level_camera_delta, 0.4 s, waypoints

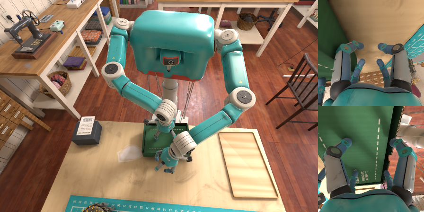R 17 688 338, 0 100 9, 73 -6 69, 107, tips 0 -60 123, 59 0 124, 0 60 123, -60 0 123. L -4 725 178, -42 89 -15, 63 17 -76, 46, tips 0 30 123, 31 0 123, 0 -30 123, -30 0 123. Base. Camera 1683, -2 81 58, 100 2 0

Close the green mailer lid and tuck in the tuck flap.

R477442515494499494468t500514500i481500499m500480500r520500500 L500500500500500500501i499500500m500500500r499500501 B500500500
